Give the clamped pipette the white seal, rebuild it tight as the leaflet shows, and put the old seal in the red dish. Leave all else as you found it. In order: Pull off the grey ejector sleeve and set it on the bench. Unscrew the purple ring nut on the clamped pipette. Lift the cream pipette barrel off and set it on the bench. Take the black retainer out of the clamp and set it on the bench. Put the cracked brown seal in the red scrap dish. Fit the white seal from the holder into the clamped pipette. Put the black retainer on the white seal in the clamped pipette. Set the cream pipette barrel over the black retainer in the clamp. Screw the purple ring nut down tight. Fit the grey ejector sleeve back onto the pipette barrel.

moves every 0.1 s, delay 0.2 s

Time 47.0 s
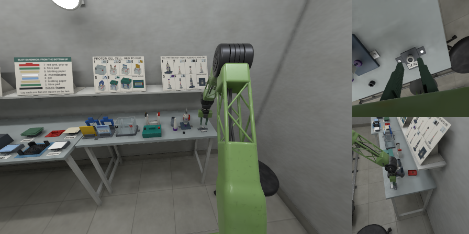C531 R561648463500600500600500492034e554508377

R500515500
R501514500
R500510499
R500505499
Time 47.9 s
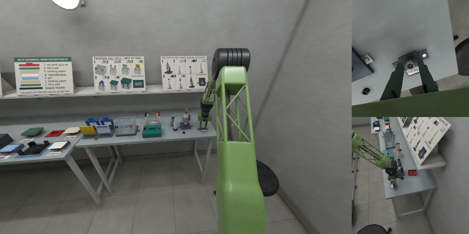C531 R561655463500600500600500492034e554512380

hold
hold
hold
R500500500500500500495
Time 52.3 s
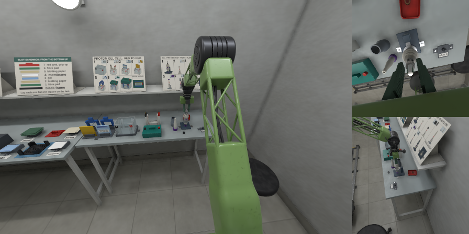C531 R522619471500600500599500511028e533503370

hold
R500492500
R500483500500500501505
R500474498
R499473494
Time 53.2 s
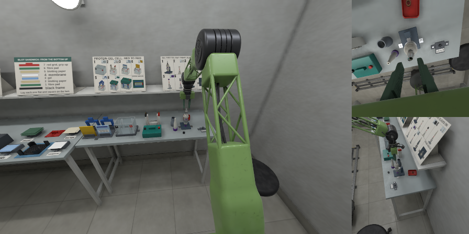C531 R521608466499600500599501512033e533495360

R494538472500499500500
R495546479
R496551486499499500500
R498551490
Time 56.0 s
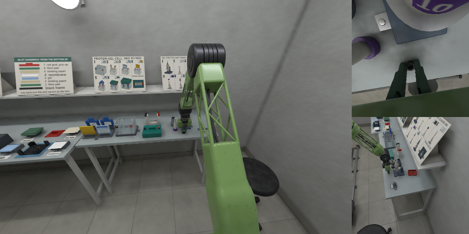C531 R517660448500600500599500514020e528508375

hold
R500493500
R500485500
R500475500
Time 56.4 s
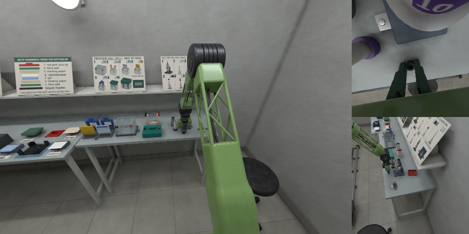C531 R517659448500600500599500514019e528507374

R500467500
R500459500
R500454500
R501452503
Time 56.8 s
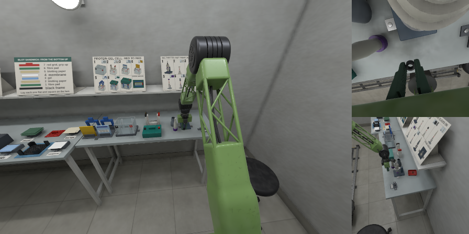C531 R517645448500600500599500514019e529500367

R502451506
R502453511
R503455515
R505460520500501500500
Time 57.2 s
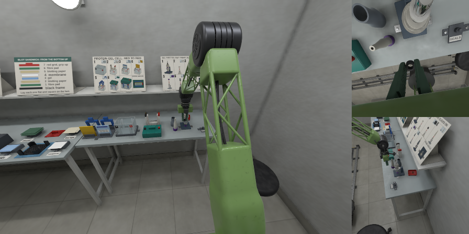C531 R517623451500600500599500514019e531494357

R506466525500502500500
R507481533500502500500
R507494537500502500500
R506501530
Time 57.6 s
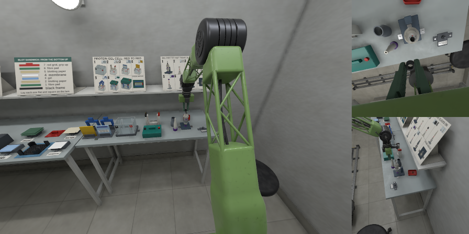C531 R520608462500600499599500512019e533495359

R505502519
R503501509
hold
R499500500
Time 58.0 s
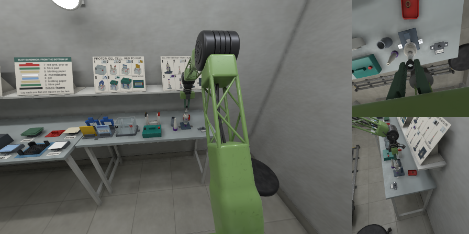C531 R522609471500600499599500511019e533500366

hold
R500501500
R500504500
R500508500
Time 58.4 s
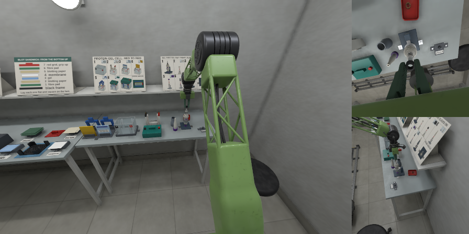C531 R522609471500600500599500511019e533500366

R500511500
R500512500
R500513500
R500512500
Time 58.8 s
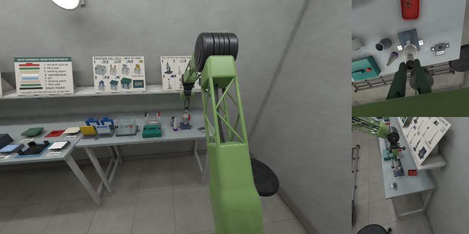C531 R522613471500600500599500511019e533501368

R500507500
hold
hold
R500500500500501500510
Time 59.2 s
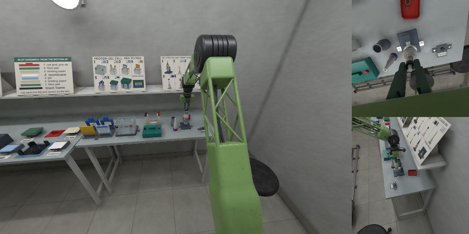C531 R522617471500600500599500511019e533502369

R500500500500501500509
hold
hold
hold
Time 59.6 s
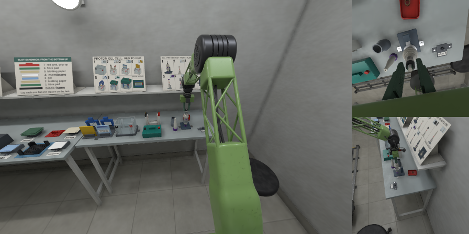C531 R522616471500600500599500510029e533502369

hold
R500492500
R499483500501499500518
R494478498504499501500
R489480497507499501500
R482487496512497501500
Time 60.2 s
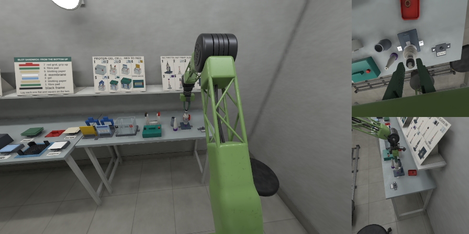C531 R521612471500600501599500511034e533499365

R476497495517496502500
R474503493519497503500
R477506492519497503500
R481512492518497503500
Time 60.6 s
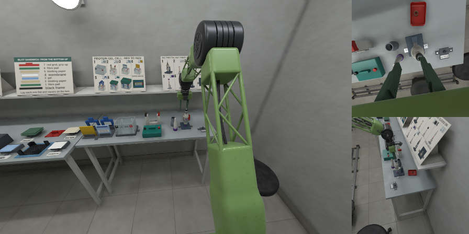C531 R513608469497598521599500515047e530491353

R484516490518498504500
R487520490519498504500
R489520489519498504500
R488521489518498504500
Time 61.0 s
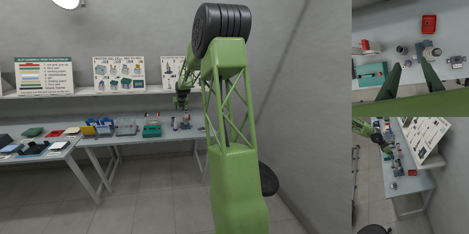C531 R505614465491588547598500519047e528487346

R488520489518498504500
R490517490516498504500
R493512492512499503500
R496506496507499501500
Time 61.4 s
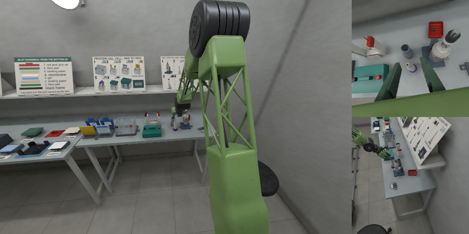C531 R500623460484571569598500522047e525488347

R498502499
hold
hold
R499507502
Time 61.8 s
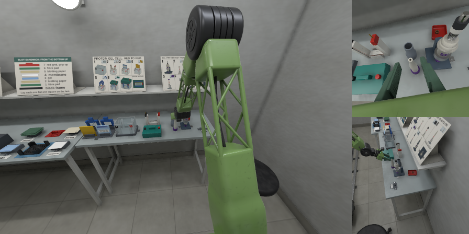C531 R498625459483564575597500523047e524489349

R499517504
R498531508
R498539510
R497541511
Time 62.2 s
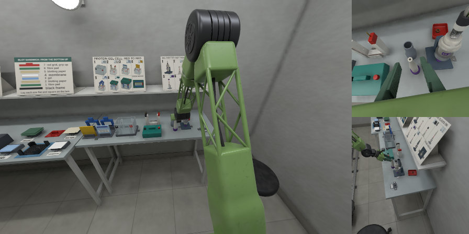C531 R498630460483564575597500523047e523493355

R498534509
R498525507
R499518506
R499509503
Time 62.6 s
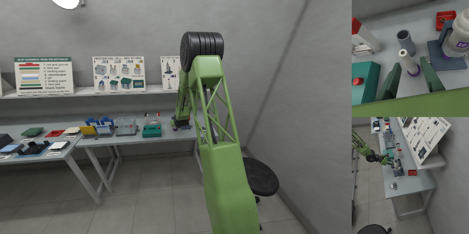C531 R497647464483564575597500523047e520503368

hold
R500500500
R500500500500500501469
R500500500
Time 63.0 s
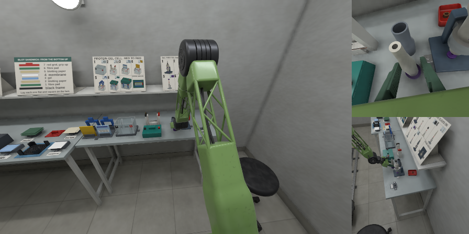C531 R497650466483564575597500523047e519505370

hold
hold
hold
hold
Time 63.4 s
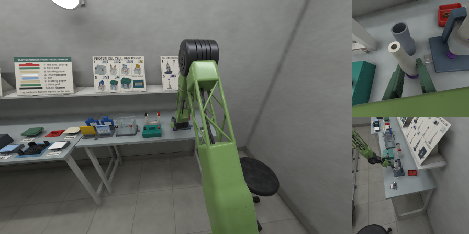C531 R497650466482564575597501523027e519505370

hold
hold
R500493500
R500484500
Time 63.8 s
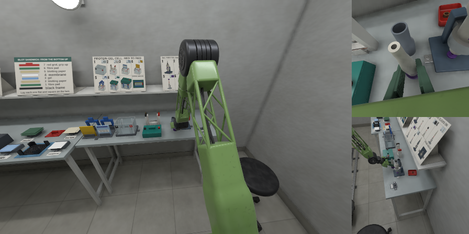C531 R497650466482564575597501523026e519505370

R500470500
R500460500
R501453499
R502451501
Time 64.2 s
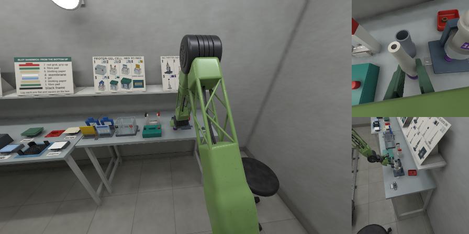C531 R497641466482564575597501523026e521498361

R505450503500501500500
R510452504500502500500
R516454507500502500500
R520456509500503500500
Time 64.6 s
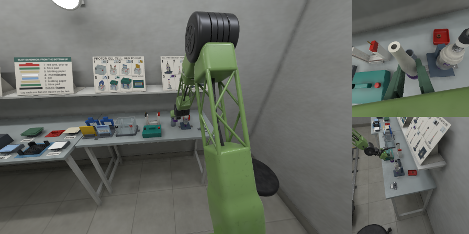C531 R498619466483564575598500522026e526487347

R523460510501504500500
R526466511501504500500
R532479514500504500500
R534491515500505500500
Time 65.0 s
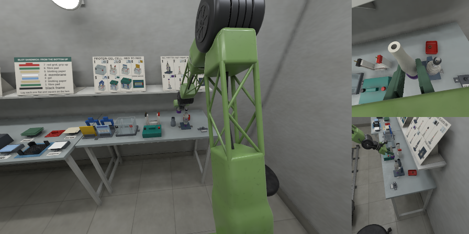C531 R507601470486564576598500518026e532482338

R527500513500504500500
R518501508500503500500
R510500504
R504500501
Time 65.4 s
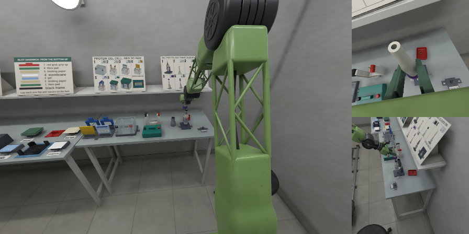C531 R520597476491564576599501512026e536483339

hold
hold
R499506500
R499513500
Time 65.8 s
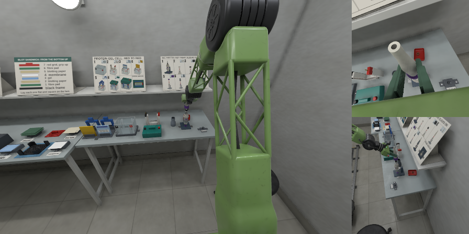C531 R522597477492564576599501511026e536483340

R500516501
R500515501
R500513500
R500510500
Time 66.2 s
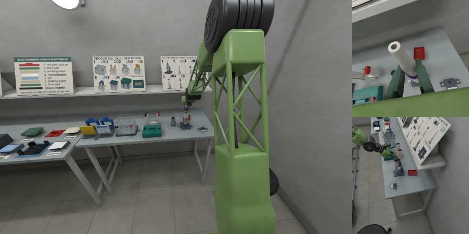C531 R521602477491564576599501511026e536485344

R500505499
hold
hold
hold
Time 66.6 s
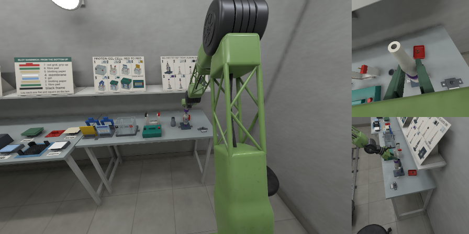C531 R521606477491564576599501511026e536486345

hold
hold
R500503500
R500506500
R500507500
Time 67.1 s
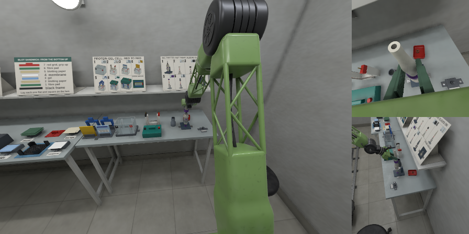C531 R521606477491564576599501511026e536486345

R500506500
hold
hold
R500500500
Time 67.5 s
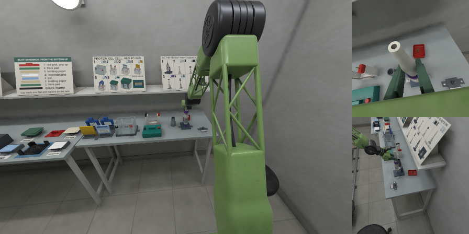C531 R521609477491564576599501511026e535487347

hold
hold
hold
R500505500
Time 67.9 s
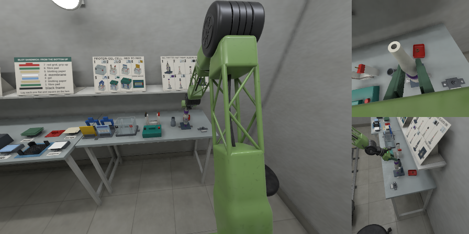C531 R521609477491564576599501511026e535487347

R500511500
R500514500
R500511500
R500507500
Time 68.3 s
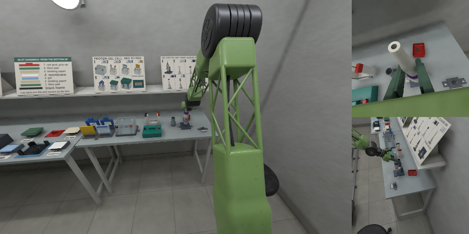C531 R521613477491564576599501511026e535488349

hold
hold
R500501500
R500497501
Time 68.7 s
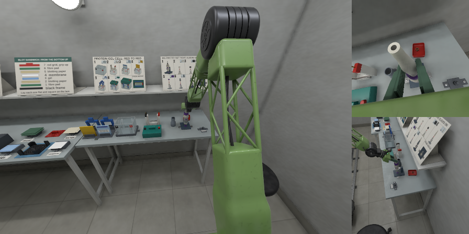C531 R521613477492563577599500511026e535488350

hold
R500498500
R501500500
R500502500
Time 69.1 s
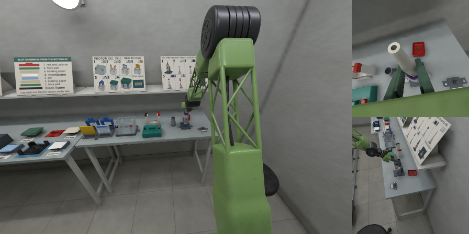C531 R521613477491564576599501511026e535488349

R500505500
R500505500
R500506500
hold
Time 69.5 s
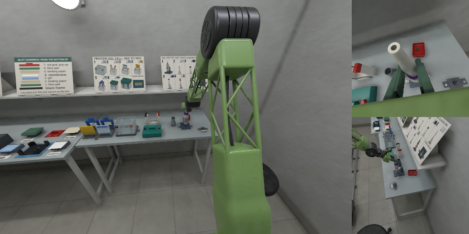C531 R521613477491563577599500511026e535488350

hold
hold
R500500501
R500496501
R500497501
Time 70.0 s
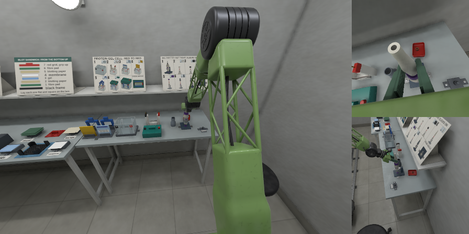C531 R521614477491564577599501511026e535488350

R500501501
R500504501
R500504500
R500504500
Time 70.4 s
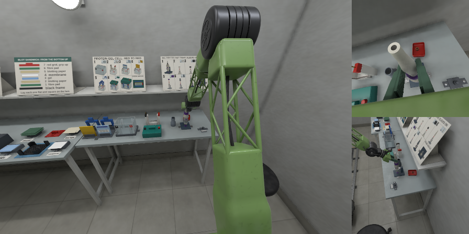C531 R521613477491564576599501511026e535488350

R500504501
hold
hold
R500507500
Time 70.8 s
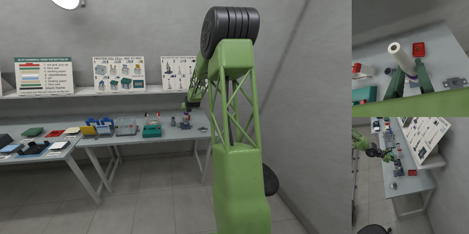C531 R521614477491564576599501511026e535489350

R500510500
R500507500
R500501500
R500500500
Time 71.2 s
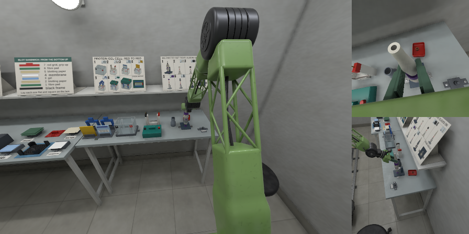C531 R521615477491564577599501511026e535489351

hold
hold
R499500500500500499520
hold
R500500500500500500500
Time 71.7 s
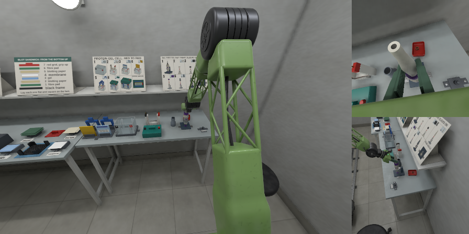C531 R521615477492564576599500511026e535489351

hold
hold
hold
hold
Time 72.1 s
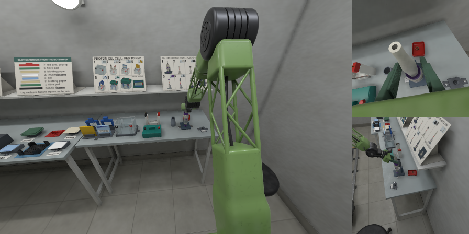C531 R521615477492564576599500511046e535489351

hold
R500503498502500500500
R500507496505500501500
R501511493508500501500
R502513490510500501500
R501511491509500501500
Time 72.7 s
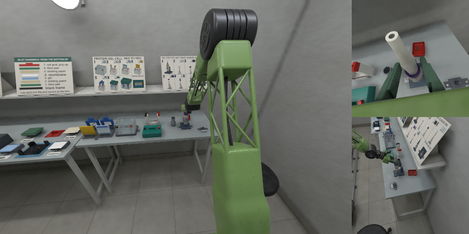C531 R521617475491559581599500511046e535490352

R501508494506500501500
R503504498503500500500
R505501503
R502500521
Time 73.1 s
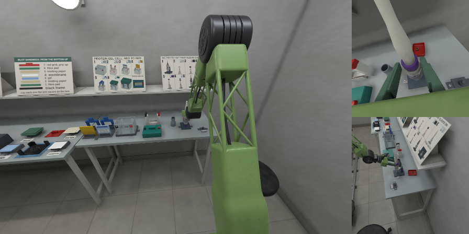C531 R522621472491550586599500511046e535492355

R497501537500500500500
R492502529
R490500505
R494499479
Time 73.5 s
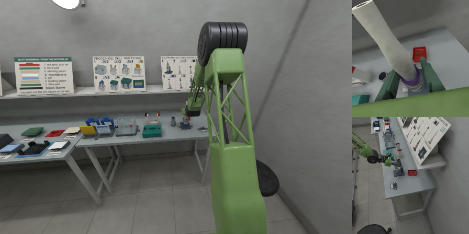C531 R521621482491550586599500511046e534496361

R502500464
R507500472
R511500494
R506501521
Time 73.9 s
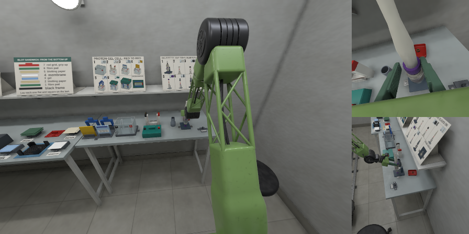C531 R521621472491550586599500511046e534492356

R498500537
R493501528
R490500505
R494499479
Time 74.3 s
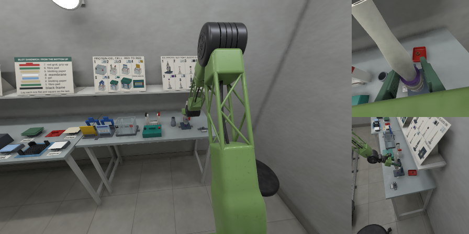C531 R521621483491550586599500511046e534496361

R502500464
R507500472
R510501494
R506501520
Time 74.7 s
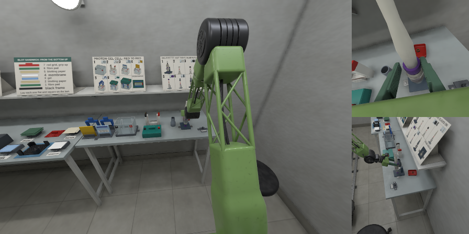C531 R521621473491550586599500511046e534492356

R498500536
R493501528
R490500506
R494499480
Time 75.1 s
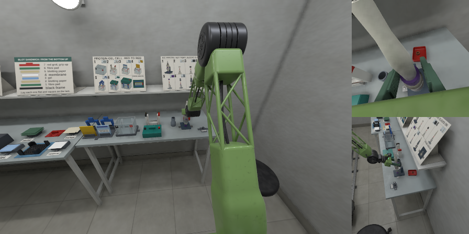C531 R521622482490551586599500511046e534496361

R502500464
R507500471
R510500494
R506501521
